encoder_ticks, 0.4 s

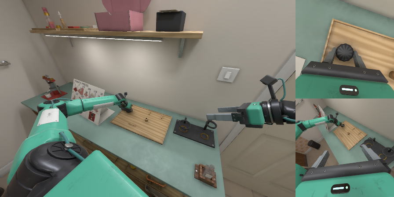R joints 57 24 -30 119 -96 87 12, 510 -16 385, 13 81 -58, 91 -33 -25, 110. L joints 42 74 -59 90 -118 52 36, 599 587 27, 42 11 -90, 26 -97 1, 56. Torso joints 629. Base. Camera 127 51 656, 67 45 -58, 56 -83 0
2692,2319,1708,3405,955,3035,2189,110,2521,2895,1376,3075,710,2637,2463,56,629,0,0,2048

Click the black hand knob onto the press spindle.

2692,2319,1709,3405,955,3036,2189,110,2529,2903,1383,3086,718,2652,2460,46,629,0,0,2048
